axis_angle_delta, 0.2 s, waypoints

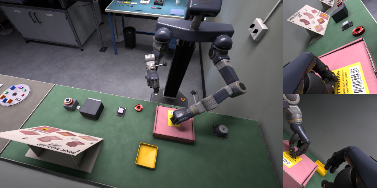R 454 -192 1014, 62 18 -76, 73 22 64, 22, tips 15 28 124, 24 65 125, 6 66 125, -10 41 66, -21 39 60. L 595 -41 928, 7 -18 -98, -37 91 -19, 0, tips 14 -41 122, 24 -49 125, 5 -49 125, -10 -40 66, -21 -39 59. Base. Camera 991 -183 1699, -58 -11 -81, -20 98 1

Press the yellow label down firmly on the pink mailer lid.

right position: 0.1 0.0 0.0; rotation: 0.14 0.25 -0.96 0.6; gripper: 2.3; thumb: -0.1 -0.1 0.0; index: 0.0 0.0 0.0; middle: 0.0 0.0 0.0; ring: 0.0 0.0 0.0; little: 0.0 0.0 0.0
left position: -1.3 1.3 -0.5; rotation: 0.33 0.84 -0.43 0.3; thumb: 0.0 0.4 0.1; index: 0.1 -0.3 0.1; middle: 0.0 -0.3 0.2; ring: 0.0 0.0 0.0; little: 0.0 0.0 0.0
base: 0.0 0.1 0.0
